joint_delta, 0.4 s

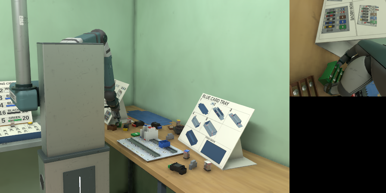R joints 52 69 94 -22 -23, 426 -463 27, -14 -20 -97, 83 -56 0, 27, tips 15 17 124, 15 75 125, 6 44 69. Torso joints 791. Base. Camera -1226 362 556, 84 -52 -19, -52 -85 2

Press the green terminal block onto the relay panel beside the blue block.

R531376597525500484t502523495i502477495m500500495 B500500500
